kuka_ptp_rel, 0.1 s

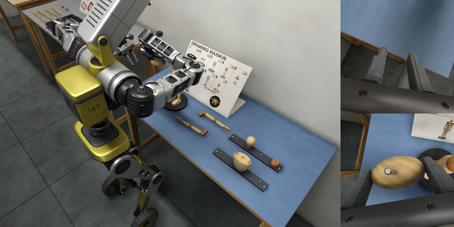R joints 80 -5 -80 95 -126 91 67, 411 152 252, 43 22 -88, 45 -89 0, 78. L joints 47 87 -65 101 -60 58 -76, 383 352 155, 16 -56 -82, -97 -26 -1, 31. Torso joints 416. Base. Camera -257 -738 979, 45 53 -72, 75 -66 -1

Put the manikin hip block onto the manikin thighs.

R: PTP_REL {A1 0.34, A2 2.97, A3 1.27, A4 2.19, A5 1.35, A6 1.83, A7 0.80}
R: GRIP(68.4)
L: PTP_REL {A1 0.05, A2 -0.09, A3 0.03, A4 -0.02, A5 -0.12, A6 0.06, A7 0.15}
